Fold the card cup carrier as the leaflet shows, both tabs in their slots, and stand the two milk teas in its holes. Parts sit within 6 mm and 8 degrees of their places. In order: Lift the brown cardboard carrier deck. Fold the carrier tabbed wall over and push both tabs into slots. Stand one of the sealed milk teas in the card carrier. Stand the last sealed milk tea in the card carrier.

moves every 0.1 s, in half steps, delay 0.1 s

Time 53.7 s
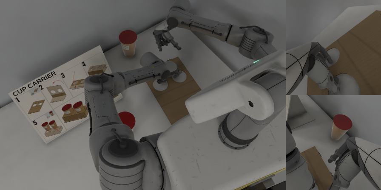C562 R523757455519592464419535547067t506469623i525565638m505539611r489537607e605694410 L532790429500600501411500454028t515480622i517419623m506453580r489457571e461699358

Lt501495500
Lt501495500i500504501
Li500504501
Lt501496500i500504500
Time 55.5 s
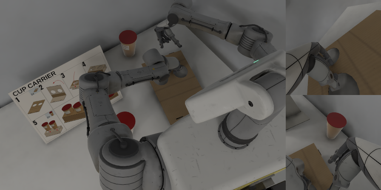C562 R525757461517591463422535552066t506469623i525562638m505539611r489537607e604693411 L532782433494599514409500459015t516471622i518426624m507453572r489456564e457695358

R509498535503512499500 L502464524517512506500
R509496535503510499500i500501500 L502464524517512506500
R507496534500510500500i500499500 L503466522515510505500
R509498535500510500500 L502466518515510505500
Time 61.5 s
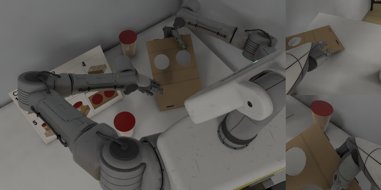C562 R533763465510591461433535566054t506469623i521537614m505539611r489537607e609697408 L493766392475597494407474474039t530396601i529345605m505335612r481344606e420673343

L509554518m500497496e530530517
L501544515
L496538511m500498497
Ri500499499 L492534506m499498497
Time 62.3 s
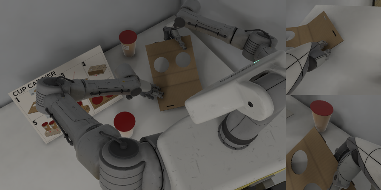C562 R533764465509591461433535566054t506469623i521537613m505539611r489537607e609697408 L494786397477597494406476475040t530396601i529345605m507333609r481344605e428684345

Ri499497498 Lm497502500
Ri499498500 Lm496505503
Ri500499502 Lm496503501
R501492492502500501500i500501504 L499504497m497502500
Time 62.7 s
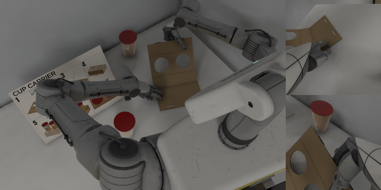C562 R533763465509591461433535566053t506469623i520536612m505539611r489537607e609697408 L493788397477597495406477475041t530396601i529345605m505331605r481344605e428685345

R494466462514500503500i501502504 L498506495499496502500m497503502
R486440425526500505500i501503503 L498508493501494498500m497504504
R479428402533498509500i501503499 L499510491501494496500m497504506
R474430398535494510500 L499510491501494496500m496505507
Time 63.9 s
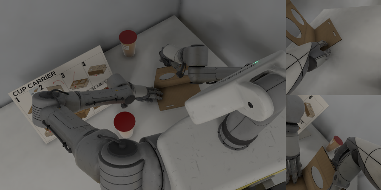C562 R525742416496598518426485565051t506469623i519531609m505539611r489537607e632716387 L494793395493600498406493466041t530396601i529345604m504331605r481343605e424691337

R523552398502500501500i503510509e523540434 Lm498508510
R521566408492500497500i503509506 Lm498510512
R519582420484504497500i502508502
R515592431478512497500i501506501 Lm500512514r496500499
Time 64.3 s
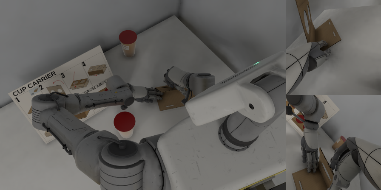C562 R529751395495598521426482565055t506469623i521539617m505539611r489537607e637725372 L494793394494600499406494465042t530396601i529345604m503331605r484344606e424692336

R508596446474520495500i500503498e493534440 Lm501513514
R500596456474522495500i500496495e482532449 Lm502513514r495499499
R495590465480520495500i498490493e480528455 Lm503514514
R493578470486514497500i498492498e481524462 Lm504514514r495498498
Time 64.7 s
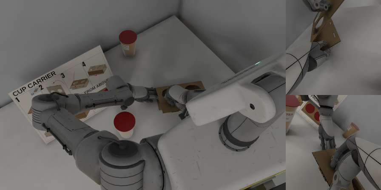C562 R531771383499600505434496575056t506468623i522542614m505539611r489537607e636733359 L494793394494600499406494465041t530396601i529345604m501331606r483345607e424692336

R496548482i497493499 Lr494499498
R499512496i499500502m499500500 Lm505514515
R500464519504500501500i501502502m499501501 Lm506515515r493498497
R499424540506500500500i501504502m499502501 Lm506516516r493498497
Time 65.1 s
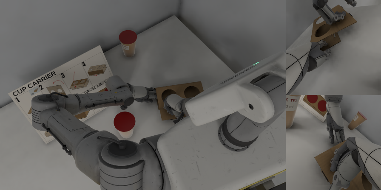C562 R530781379500600499439501579051t506469623i519533611m505539611r489537607e634736354 L494793395495600499406495465041t530396601i529345604m501332607r483345607e424692336

R495406551506500500500e487482555 Lm506516516r495498497
R494406555506500502500m501502502e485478562
R489414564508498503500i501502502m501500500e482474566 Lm505516516r499499498
R483422573508496501500i501503503m501499500e478470569
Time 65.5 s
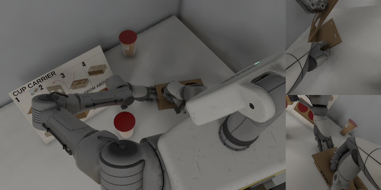C562 R530764389499600503439497579054t506469623i520536612m504541612r489537607e632733363 L494793395495600499407495464040t530396601i529345604m505333608r477343604e424692336

R481428578508494501500m500499499e478464571 Lm504517516r503500500
R481436585508494501500i500501500e481462567 L496508492r504501502
R481450591508494501500i500499498e484460564
R482458595506496502500i500498498e485458561 Lm503516515
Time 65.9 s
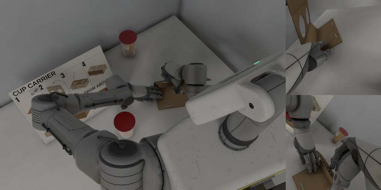C562 R526749406498600508436493577055t506469623i521539615m505540611r489537607e628726377 L495793395495600499407495464040t530396601i529345604m506334610r479343604e424692335

R479452590504498501500e480458557
R478438583504502501500e470458557 Lm502516515
R474426576501508503500e460458556
R473426573497512501500
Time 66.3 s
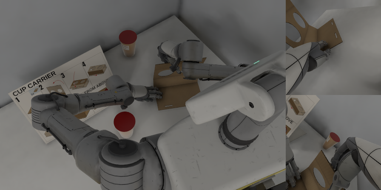C562 R522739425498599511435490576054t506469623i521537613m505540611r489537607e623717390 L495792395495600499407495464040t530396601i529345604m506334610r480344605e424692335

R472450581492518499500 Lm501516514
R474480586486524497500
R484496558490518499500
Lm501516515
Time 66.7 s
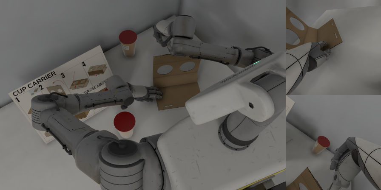C562 R516729442499600505445496584054t506469623i521537613m505540611r489537607e612709400 L495792395495600499407495464039t530396601i529345604m505335610r480344605e424692335

R501498498
hold
Lm501516515
R500500500
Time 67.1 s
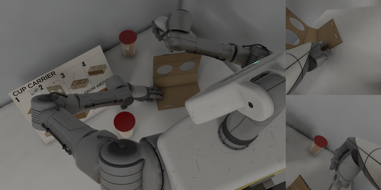C562 R516729445500600504448497585054t506469623i521537613m505540611r489537607e610708400 L495792395495600500407495464039t530396601i529345604m505335610r480344605e423692335

R499500502
R501502503
Lm501515515
hold
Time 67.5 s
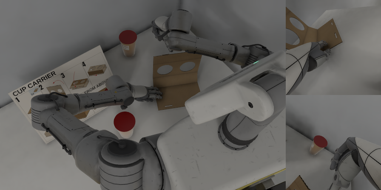C562 R515729445500600504448497585054t506469623i521537613m505540611r489537607e610708400 L495793395495600499407496464040t530396601i529345604m505335610r480344605e423692335

hold
Rt501506504i500504506m501509510r500511510 Lm501515514
Rt502515508i501513510m501512511r500512511
Rt503522509i501513510m501512511r500512510
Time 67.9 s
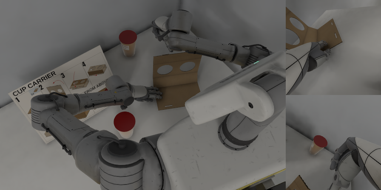C562 R516730445500600504448497585053t506470624i521538614m505541613r489539609e610708400 L494792395495600500407496464040t530396601i529345604m505334610r480344605e423692335

Rt503525507i501514509m500514510r500514509
Rt505535506i500515508m500515509r500514508
Rt506537503i500516507m500515508r500515507
Rt506534500i500516506m500516507r500516506
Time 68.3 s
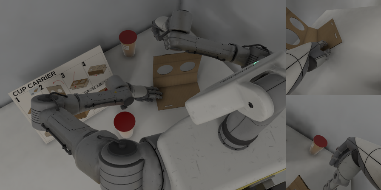C562 R516730445500600504448497585041t510501635i522556627m506560629r489558623e610708400 L495792395495600500407496464040t530396601i529345604m505335610r480344605e423692335

Ri501517504m500517505r500516505 Lm501515513
Rt502510498i501517503m500517504r500517504
Ri501518502m500518503r500517503
Ri501517501m500518502r500518502
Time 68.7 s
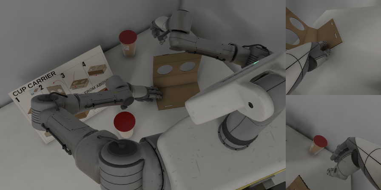C562 R516730445500600504448497585029t516534635i523577634m506581636r489578630e610708400 L495793395495600499407496464039t530396601i529345604m505335610r480344605e423692335

Ri501513501m500519501r500518500 Lm501515514
Ri501509500m500518499r500518499 Lm501516515
Ri500506501m500516498r500517498
R499498497i500506500m500514496r500513499
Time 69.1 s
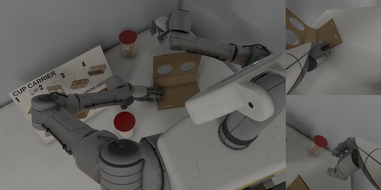C562 R516730445500600504448497585049t516535634i524596635m506604638r489601632e610708400 L495793395495600499407495464039t530396601i529345604m505335610r480344605e424692335

R499496496i500505500m500509497r499509499
Ri500506500r499507499 Lm501515515
R501498498
Ri500504500r500503500
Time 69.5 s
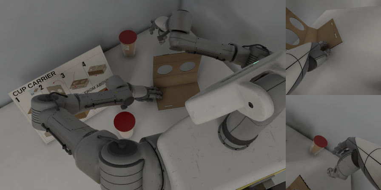C562 R516729445500600504448497585060t516535634i524603636m506618635r488615630e610708400 L495793395495600499407495464040t530396601i529345604m505335610r480344605e423692335

Ri501505499
R506520494496506499500i501506499 Lm501515514
R518558485490518499500i501505499
R524568462488522498500i500504499
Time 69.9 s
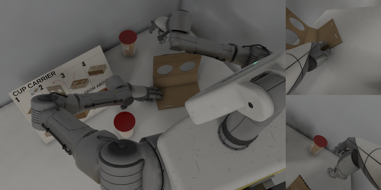C562 R516731445500600503449498586063t516535634i525610635m506618634r488618630e610709400 L494792395495600500407496464040t530396601i529345604m505334610r480344605e423692335

R526544431488518498500i500505498e510536465
R524516407491514497500e510530470
R523502398492510497500i500503499
R521500397491510497500i500500501
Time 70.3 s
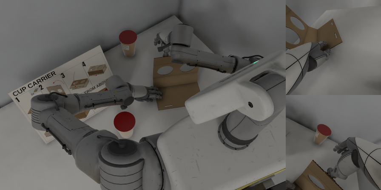C562 R521741432501600494462505592066t516535634i525616633m506618634r488618630e613717392 L495792395495600500407496465040t530396601i529345604m505335610r480344605e423692335

R518508398487510495500 Lm501515513
R518520400486512493500t501503498i500501500
R519534403484512492500t500500498i500501499e493534458
R517546408482512492500t500497499i500502499
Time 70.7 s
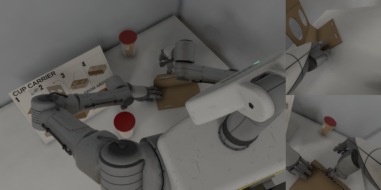C562 R525743411502599487469513594065t516536634i525615634m506618634r488618630e613725383 L495793395495600499407496464039t530396601i529345604m504335610r480344605e424692335

R516558417477514492500t500497499 Lm502515514
R515566427475514492500t500500498
R513572439474510491500t501503498 Lm502516515
R510570453472506490500t502508497
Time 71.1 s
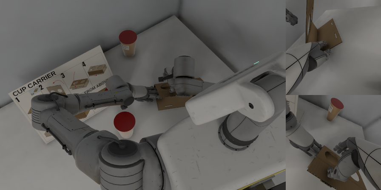C562 R529752395504596474479526594066t516535632i525617633m506618634r488618630e613733372 L495793395495600499407495464039t530396601i529345604m505335610r480344605e424692335

R507564467471504492500t502511496
R503556478470500494500t502513496e498506487 Lm502515515
R503546486470500496500t502510498e499498504
R501540490470500496500t501504501e501490522 Lr499499499
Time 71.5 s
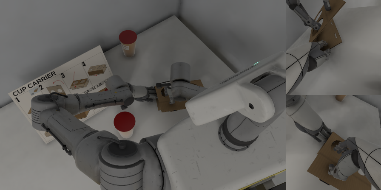C562 R530768384509587452485549586056t518546627i525617633m506618634r488618630e612736365 L495793395495600499407495464040t530396601i529345604m504334610r482344606e424692335

R503536492472500495500t499495504e502484532
R504526495478500497500t497485506e503484528 Lm503515514
Rt496477506 Lr496499498
Rt495474504
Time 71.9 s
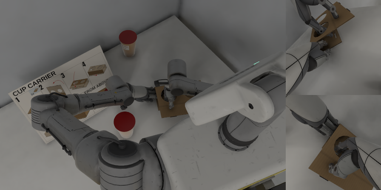C562 R531775382512575435487566574057t518544630i525617633m506618634r488618630e613734370 L494793395495600500407496465040t530396601i529345604m504334610r484344606e424692335

R501498498500500500500t497481502 Lm503516514r495498498
Rt499495500 Lr495498498
Lr496498498
Lm504516515
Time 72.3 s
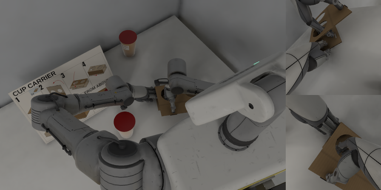C562 R531775382512574434487567573081t514520634i525617633m506618634r488618630e613734370 L495793395495600500407496465040t530396601i529345604m504335610r482343605e424692335

Lr496498498
Ri500497502m500498501 Lr496498497
Ri501491503m501483502r501489502
Ri501482505m501481502r501482504 Lr496500499
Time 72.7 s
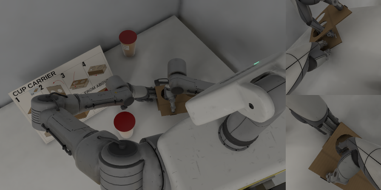C562 R531775382512574434487567573079t514522634i525616634m506617635r488618630e613734370 L495793395495600500407495465039t530396601i529345604m504335610r480342604e424692335

Ri504481504m501482501r500482503 Lm504515515r497500500
Ri504481503m501483500r498482502 Lr497499498
R501500498i502481501m501484500r498482500 Lr498498497
Ri500481500m500485500r499482499 Lm504515514
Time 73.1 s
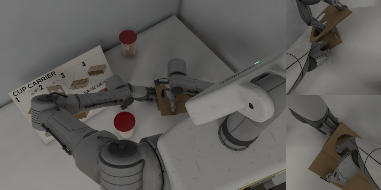C562 R531775382512574434487567573053t514521634i529589640m508592636r487594634e613734370 L494793395495600500407496465040t530396601i529345604m504334610r480344606e424692335

Ri499481499m499486499r501482498 Lm504515514r498498496
Ri499481498m499486499r501483496 Lm504514513
Ri498481497m499487498r501484496 Lr497498495
Ri497482496m500487497r501486496 Lm504515513r496497494
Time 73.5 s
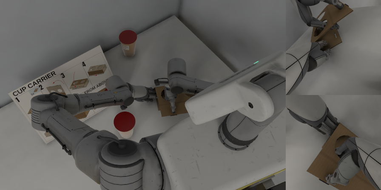C562 R531775382512574433488568573041t513517634i529573640m507573636r488571631e613734370 L494793395496600500406496465040t530396601i529345604m505334610r482345608e423692335

Ri495482496m500487496r501488497 Lr496496492
Lr495495490
Lr495494489
Rt501504500i499490497m500505503r500506504 Lm503516516r494495491
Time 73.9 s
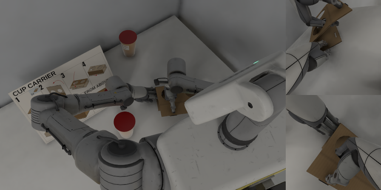C562 R531775382512573433488568572030t513516634i526564638m507559632r489557627e612734370 L494793394495600500406496465041t530396601i529345604m506332607r483346606e423692335

R501498496506498502500m500502504r500504504e506494508 Lr493494490
R501500496508498503500m500500503r500501503e509490516 Lm502517517r492493490
R501500496509498503500i499494498r500496501e511488518 Lm502518518r492494492
Rm500495500r500495500 Lm502518519
